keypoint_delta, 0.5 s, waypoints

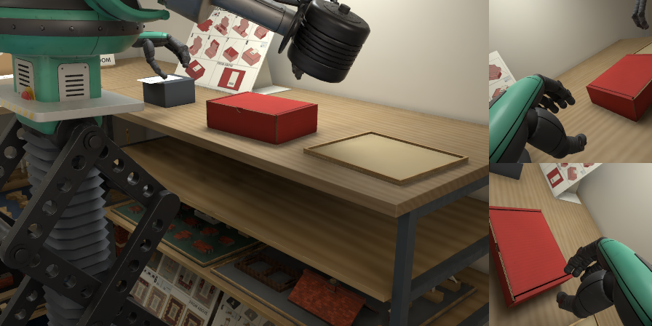R 118 219 1284, -6 99 10, 4 -9 99, 31, tips 15 24 124, 21 68 125, 4 71 125, -13 68 122, -27 70 109. L -190 252 1517, 48 85 -20, -86 42 -30, 49, tips 15 -17 124, 21 -79 125, 4 -82 125, -13 -81 122, -27 -83 109. Base. Camera 1205, 0 32 95, 100 1 0

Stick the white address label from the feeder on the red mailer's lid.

R540509520485491478469504436t501510499i500492499m500494500r500497500l500498500 L396520510555484606509465613t500496500i500507500m500507500r500508500l500508500 B500500500
